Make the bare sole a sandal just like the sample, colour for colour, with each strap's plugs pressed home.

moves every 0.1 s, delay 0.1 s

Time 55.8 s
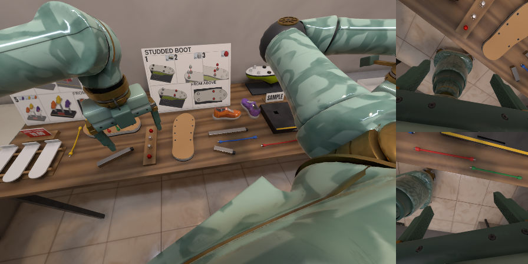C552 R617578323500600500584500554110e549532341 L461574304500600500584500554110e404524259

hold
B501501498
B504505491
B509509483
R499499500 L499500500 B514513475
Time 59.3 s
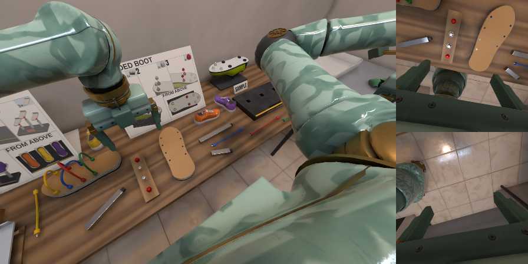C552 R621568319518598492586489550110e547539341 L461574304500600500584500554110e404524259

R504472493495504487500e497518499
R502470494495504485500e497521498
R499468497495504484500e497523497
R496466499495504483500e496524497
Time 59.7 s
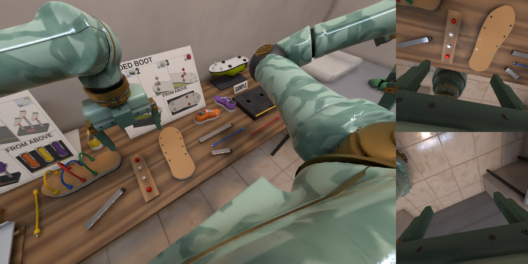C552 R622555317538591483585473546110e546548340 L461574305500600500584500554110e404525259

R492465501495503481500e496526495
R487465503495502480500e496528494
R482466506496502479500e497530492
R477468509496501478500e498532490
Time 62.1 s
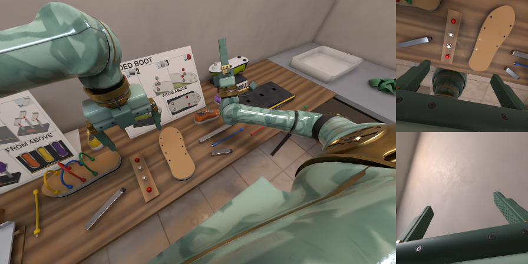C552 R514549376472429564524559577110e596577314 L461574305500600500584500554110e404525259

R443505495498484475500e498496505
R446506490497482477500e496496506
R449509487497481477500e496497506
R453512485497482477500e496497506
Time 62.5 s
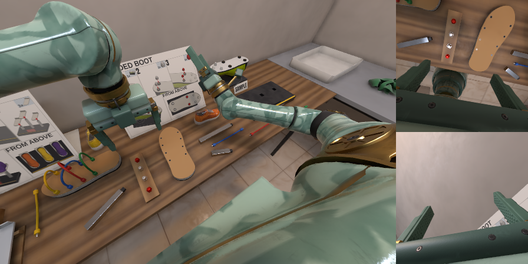C552 R490553373435447554524553581110e594577316 L461574305500600500584500554110e404524259

R458515482497483477500e495497506
R463518480497483477500e495497506
R468520479497483477500e494497506
R473522478497484476500e494497506
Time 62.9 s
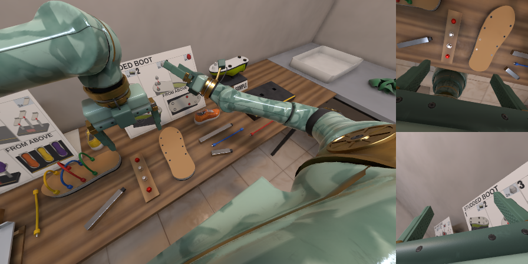C552 R474561364410474535520549585110e591577318 L461574305500600500584500554110e404524259

R479523477497485476500e494497506
R485523476497486477500e494497506
R490523477498487478500e494497506
R495523479499487478500e493497506
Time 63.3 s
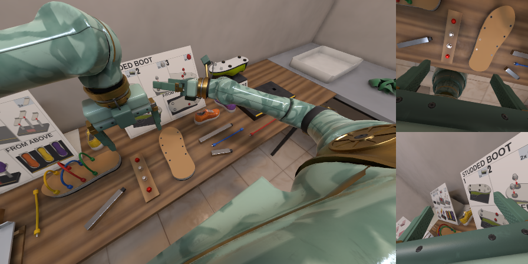C552 R466571354402508516518545587110e589576320 L461574305500600500584500554110e404525259

R500523480499488478500e493497506
R504522481500489478500e494497506
R508521484501490479500e493498506
R511519486501491480500e493498505
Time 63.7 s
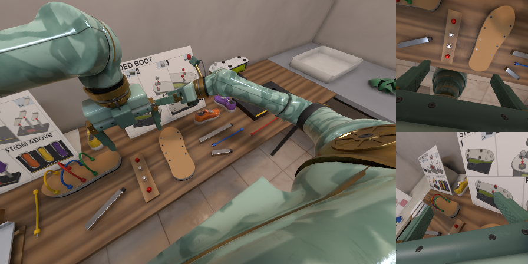C552 R468581346408538500516539591110e586575322 L461574305500600500584500554110e404524259

R513518488502492480500e493498505
R515516490503493481500e493497505
R517514492503493482500e494498505
R518512495503493483500e494498505
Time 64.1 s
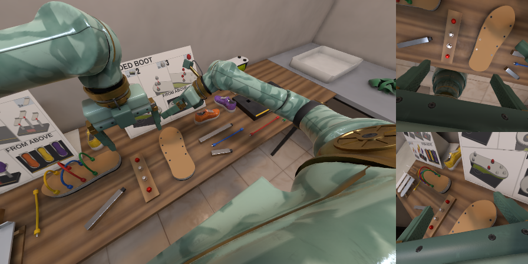C552 R474589342422562493516531594110e584575324 L461574305500600500584500554110e404524259

R519510498504494484500e494498504
R519508500505495485500e494497504
R518506500505496485500e494497504
R517505502505496486500e494498504
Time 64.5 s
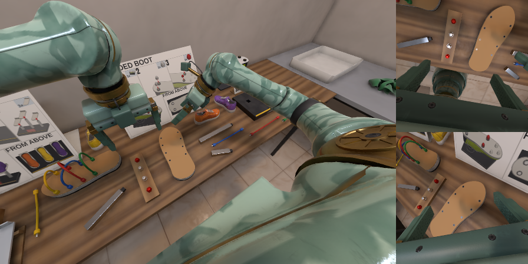C552 R482593342439579492514520597110e582574326 L461574305500600500584500554110e404525259

R517504503505496488500e495498503
R516503504505497489500e496499503
R515501504505497490500e496498503
R513501505505497491500e497498503
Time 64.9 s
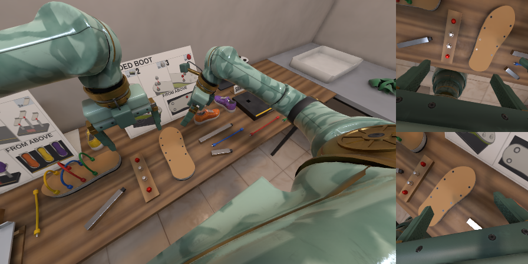C552 R489594344453588496512510599110e580573327 L461574305500600500584500554110e404524259

R512500504504498492500e497498502
R510499504504498493500e497499502
R508499504503498495500e498499501
R507499503503499496500e498499501
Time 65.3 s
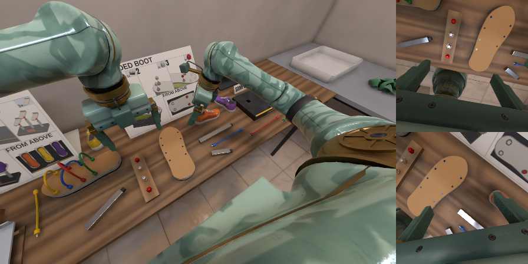C552 R494594346462592500509503600110e579573327 L461574305500600500584500554110e404525259

R506499503502499496500e499499501
R504499502502499497500e498500501
hold
R501500500
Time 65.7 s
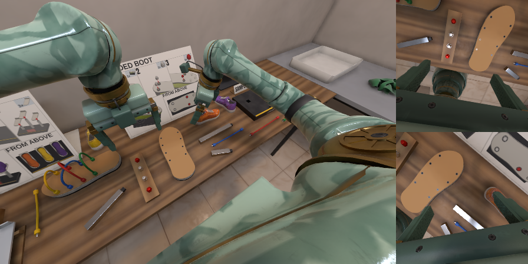C552 R495594347466594503508500600110e578572328 L461574305500600500584500554110e404525259

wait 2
R500499499500500500460 L496501498499504500460
R500499499500500500460 L490502496498509499460
R500499500500500500460 L482504493497516498460
L475506490496522498460
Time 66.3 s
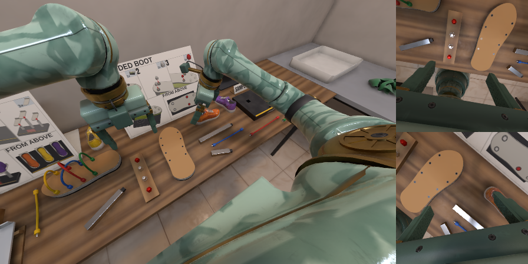C552 R495594347466594503508500600110e578572328 L458575304501600498589500546069e400527257

L469508487495528498461
R500500499500500500460 L464510486493531499500e482520485
R500500499500500500470 L461510486493533500500
L460510486493534501500
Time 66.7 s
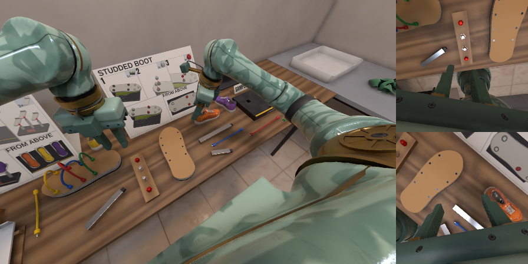C552 R496594347466594503508500600047e579572328 L443579298501599490600499505030e393535251

L460509486493534502500
L460509486492534502500e488503485
L460509487493534503500e488495484
L459510487494533505500e489491485
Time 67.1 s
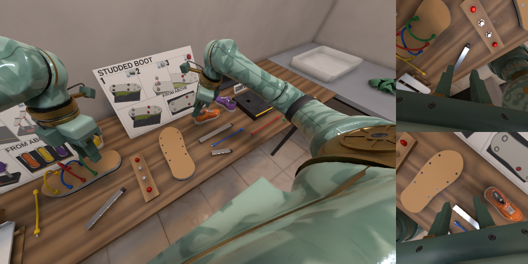C552 R495594347466594503508500600040e579572328 L426583293492598481589499455030e387537244

L459509487494533505500e488494483
L459509488495534505500e488499481
L459508489496534506500e487506478
R500498499 L459509489497534507500e487515475
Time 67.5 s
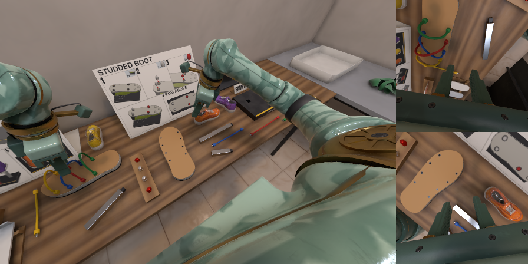C552 R496594347466594503508500600040e579572327 L408587287475595482556500417030e381537235

R500499499500501500500 L459510490497534507500e486518470
R500499500 L460509491498534507500
L461509491500534507500
L461509491501534507500
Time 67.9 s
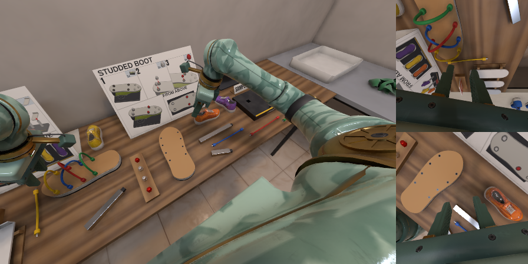C552 R495594347466594503509500600040e579572328 L390592284459591497508500400030e376548220

L461509491501533507500
L462510492502533507500
L464511493503534507500
L466513493504534507500
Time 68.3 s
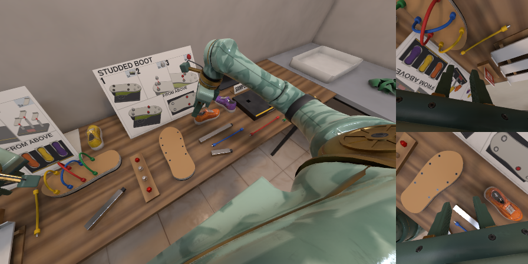C552 R495594347466594503509500600040e579572328 L373596280455587520459500409030e375559198

L471517495506534506500
L477522497507534505500
L484527499506532504500
L490531499506528503500
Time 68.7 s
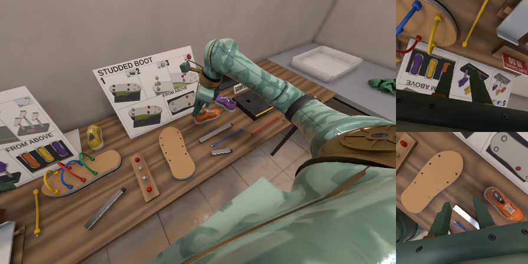C552 R495594347466594503509500600040e579572328 L361605278464581546420499440030e377557179

L494531499505521502500
L497530499504514501500
L499526500503507500500
L501521501
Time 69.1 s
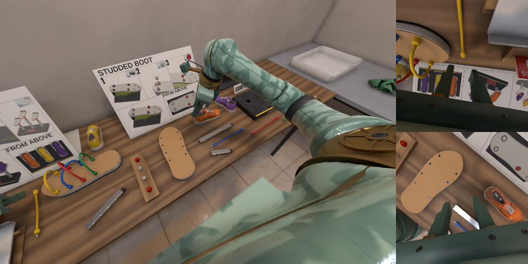C552 R495594347466594503509500600040e579572328 L359618278476577559407499464030e378558175

L501515500
L501510500
hold
hold
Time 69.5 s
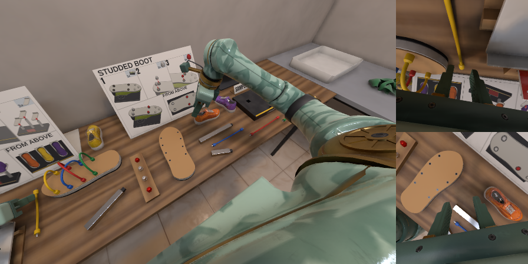C552 R495594347466594503509500600040e579572328 L359624278477577560407500465030e378560176

hold
hold
L500500499500500500495
L500500500
L500501502
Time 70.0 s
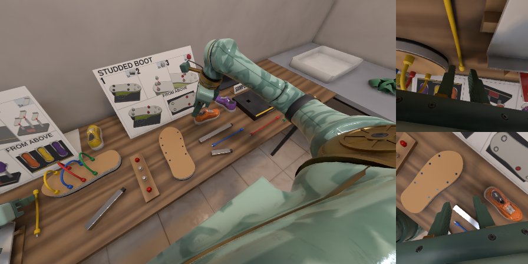C552 R495594347466594503509500600040e579572328 L359624278477577560407500464025e378560176

L499502503
L499503503
L499502504
L499502504
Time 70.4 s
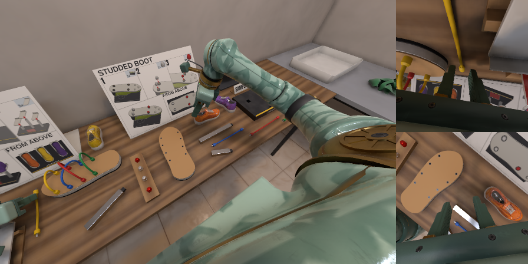C552 R495594347466594503509500600040e579572328 L358625280477577560407500464025e378562178

L499503504
L499503504500501499500
L499502504
L499502504
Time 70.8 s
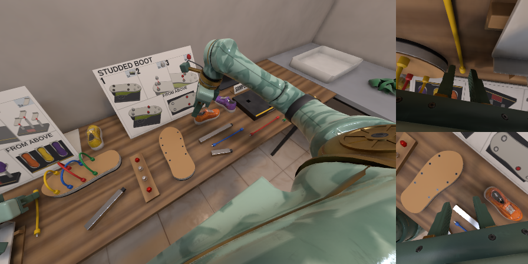C552 R495594347466594503509500600040e579572328 L358627281478577560406501465025e378563179

L499503503
L500504501
L500505500
L500505500
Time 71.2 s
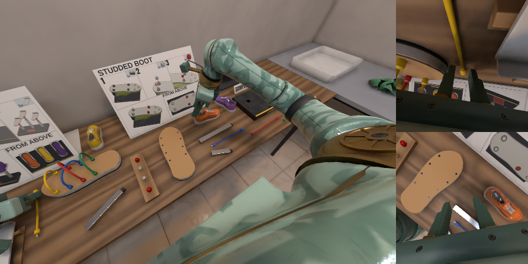C552 R495594347466594503509500600040e579572328 L358629282478577560406501465025e379565181

L500505500
L501505500
L501504499
L500499500
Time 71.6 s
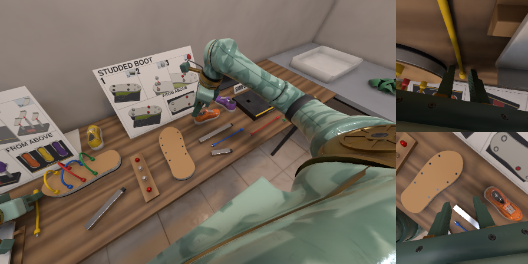C552 R495594347466594503509500600040e578572328 L357630283478576560406500465025e379565181

hold
hold
hold
hold
hold
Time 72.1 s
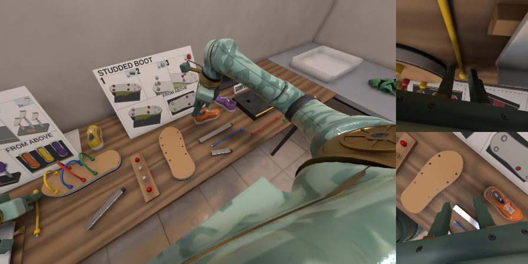C552 R495594347466594503509500600040e579572328 L358630283478577560406501465025e379565181

L501500499500500500475
hold
hold
hold
L500498500
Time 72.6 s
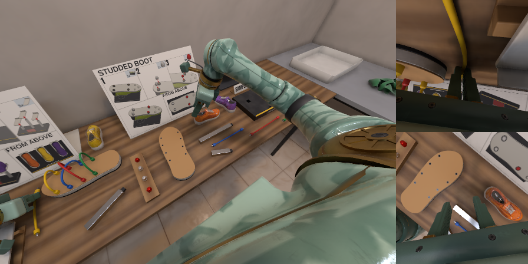C552 R495594347466594503509500600040e579572328 L358630282478577560406500465005e379565181

R499500499 L500496500
R498501499 L500492500
R497502498 L500487500
R496502498501500499500 L502482500499499500500
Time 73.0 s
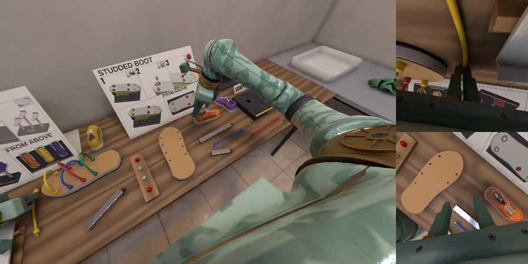C552 R495594347466594503509500600040e578573328 L358628282478577560406501465005e378564180

R495503497 L504477501497497499500
R494503497501500499500 L506472503495494498500
R494504497 L510467504493492497500
R494504497501500500500 L514463506491490496500
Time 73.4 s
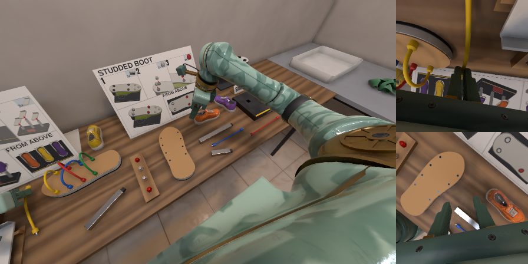C552 R492596346467594504509499600040e575574328 L360617283476580555409500459005e377560182

R495504497501500499500 L518461507488487494500
R495503497501500499500 L521460509486484492500
R494503498 L524459510486483490500
R494504497501500500500 L526459510486482489500
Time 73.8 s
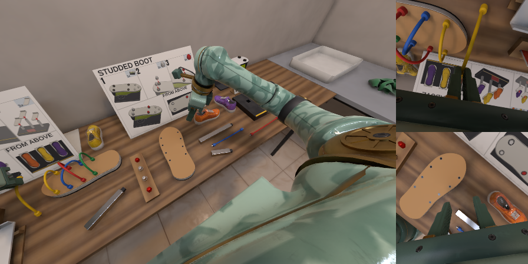C552 R490597345468595505509497600040e573575328 L368600286476591535419501441005e374557198

R494504497502500499500 L528462511486482489500
R494503497 L531467513486482488500
R494503497 L535472515488482487500
R494504497501500499500 L539478516489482486500
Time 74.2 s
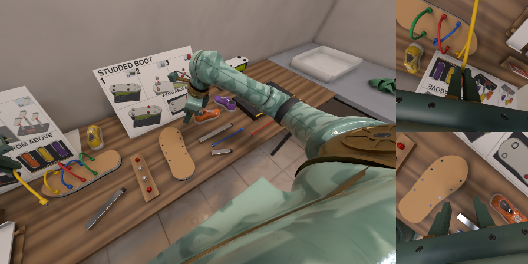C552 R487599344469595507509496600040e570576329 L381585291487598511437500422005e375546218

R494504497 L542484518490482485500
R494503497 L544490521491482484500
R494503497501500500500 L547495523493482483500
R494503497502500499500 L549498523495482483500
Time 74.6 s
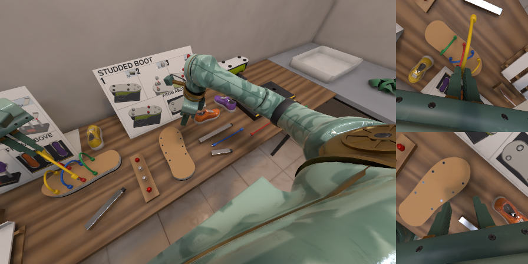C552 R484601342470595508509495599040e567577329 L399580300509600496461500408005e381538234

R494503497 L549499523496482483500
R494503497 L548501524497482483500
R494504497501500499500 L547505525498482482500
R494504497 L545510524499482482500
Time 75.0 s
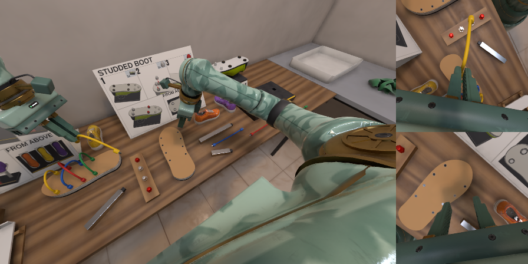C552 R481603341471595509509493599040e564578329 L420580310535594495487500401005e387541244

R494503496501500500500e492506498 L542515523500482482500
R494503496501500500500 L541520523502481482500
R494504497501500499500 L538525522504481482500
R494503497501500499500 L535528521505483483500
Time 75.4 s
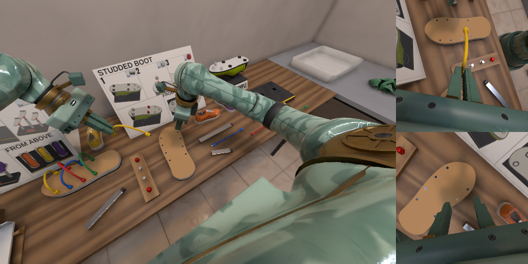C552 R479604340472595511509491599040e561580328 L439587320558581507514499401005e391554246

R494503497501500499500 L530530519505484485500
R494503498 L525530516505486487500
R494504497501500500500 L520529513505488490500
R494504496502500499500 L515527510505491493500
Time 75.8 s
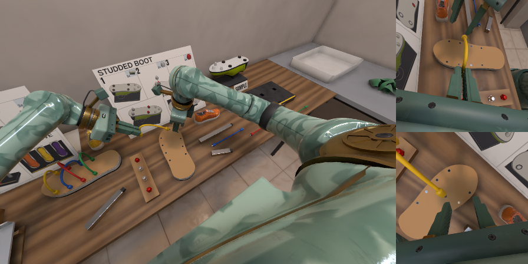C552 R476606339473596512508490599040e558581328 L451600328571566525535498406005e395569244

R494504496 L510523506504494495500e507518494
R494503497 L505519503502496497500
R495503497501500500500 L502515501
R496502498 L501511500
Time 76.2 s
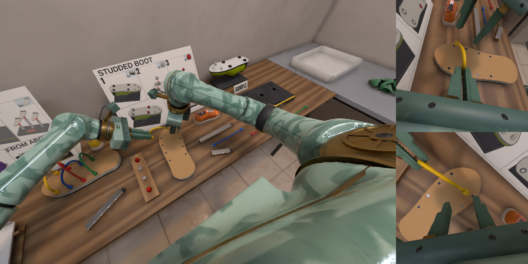C552 R473608338474596514508488599040e556582327 L455609331572560533542499409005e398575242

R498501499 L500507499
R499500499 L499504499
R499500499
hold
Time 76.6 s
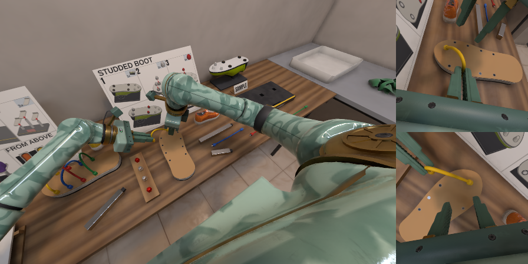C552 R472608337474595515508487599040e555582327 L454612331572560534543499410005e398576242

hold
hold
hold
hold
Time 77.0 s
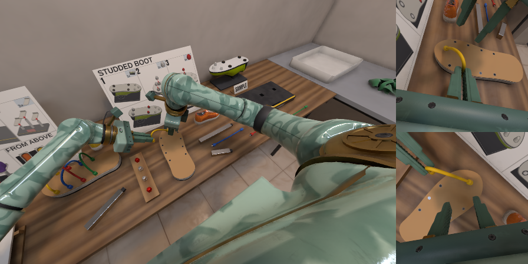C552 R472608337474595515508487599040e555582327 L455612331572560533543499410005e398576242

R501499499
hold
hold
hold
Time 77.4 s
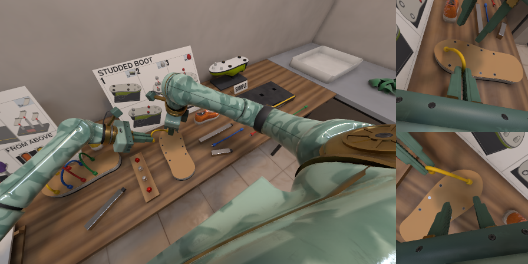C552 R472608337474595515508487599040e555582327 L454612331572560534543499409005e398576242

R499501501501498498493
R498503502502495497500
R496506504504491496500
R495508505505487495500
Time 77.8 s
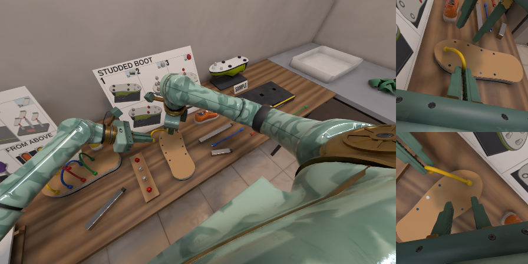C552 R471610338477596516501484599033e553582327 L454612331572561534543499410005e398576242

R494510506506485494500 L501499499
R494510507507485495500
R494510508508484495500e491507495
R493510508508484495500
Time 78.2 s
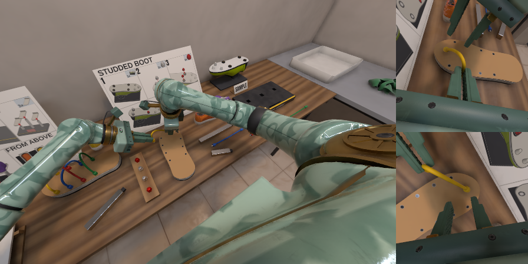C552 R468614342480596521476475594033e549584326 L455612331572561534543499410005e398576242

R492510507507485496500
R492511506507487497500
R492512504505491499500
R491512502503495500500
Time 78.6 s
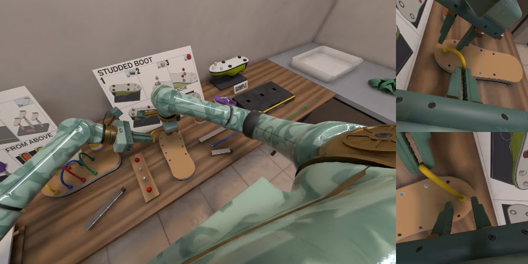C552 R465619344480595526458468585033e546586324 L455612331572561534543499410005e398576242

R493510501502498500500
R495506500501499500500
R498503499
hold
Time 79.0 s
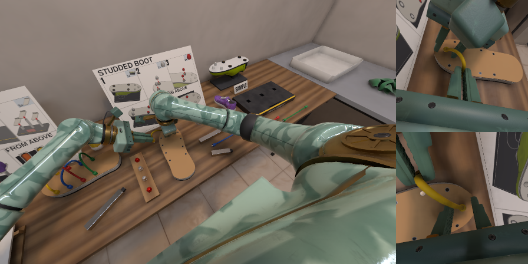C552 R462623345480594527456467583033e545587323 L455612331572560534543499410005e398576242

hold
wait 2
R500499500500500500467
hold
hold
